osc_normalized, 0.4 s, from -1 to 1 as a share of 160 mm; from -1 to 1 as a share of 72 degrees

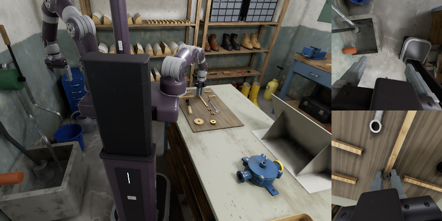R 566 -390 32, 0 -1 -100, -73 68 -1, 21. L 239 499 263, 0 0 -100, 0 -100 0, 94. Base. Camera -704 -206 716, 82 6 -56, 8 -100 2

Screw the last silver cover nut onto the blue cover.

[-0.001, -0.004, -0.001, 0.001, -0.003, 0.000, 1.00, 0.000, 0.000, 0.000, 0.000, 0.000, 0.000, -1.00, 0.000, 0.000, 0.000]
